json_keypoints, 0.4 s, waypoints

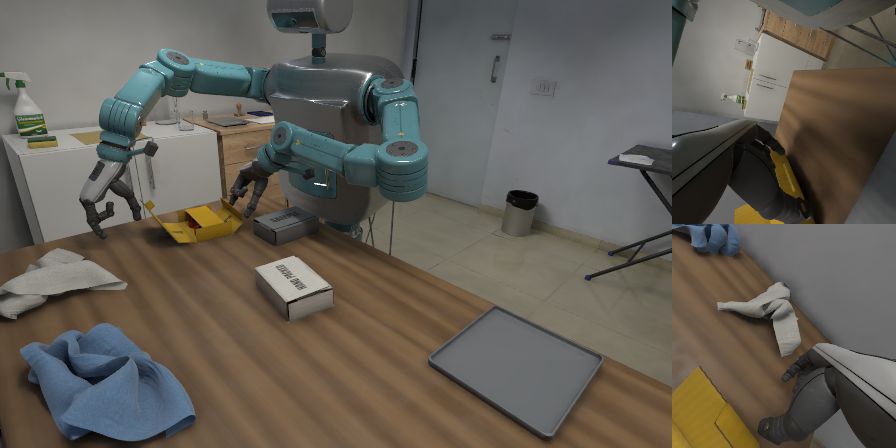R 665 -59 46, -26 0 -96, 96 -3 -26, 39, tips 15 10 124, 15 84 126, 6 44 74. L 414 23 41, 49 -11 -87, 20 98 -1, 49, tips 16 -3 124, 15 -90 125, 6 -44 74. Base. Camera 948 803 408, -69 -60 -40, -67 74 3
{"right": {"points": [696.6, -59.6, 161.3, 636.3, -58.3, 53.3, 693.6, -60.3, 37.7], "thumb": [15.3, 9.6, 124.0], "index": [15.2, 84.4, 125.9], "middle": [6.1, 43.6, 74.4]}, "left": {"points": [355.8, 35.8, 145.2, 421.3, 56.5, 41.0, 407.6, -11.0, 41.7], "thumb": [15.6, -3.0, 123.9], "index": [15.2, -89.8, 125.4], "middle": [6.4, -43.9, 74.3]}, "base": [0.0, 0.0, 0.000]}

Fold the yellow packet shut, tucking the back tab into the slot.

{"right": {"points": [685.5, -56.2, 164.3, 619.5, -53.9, 59.9, 675.5, -55.7, 41.2], "thumb": [15.4, 9.8, 124.0], "index": [15.3, 83.8, 125.9], "middle": [5.8, 43.6, 73.2]}, "left": {"points": [362.8, 34.1, 135.2, 428.2, 54.5, 30.9, 414.6, -12.6, 31.7], "thumb": [15.4, -2.3, 124.8], "index": [15.3, -89.6, 125.3], "middle": [6.4, -44.0, 74.3]}, "base": [0.0, -0.5, 0.000]}
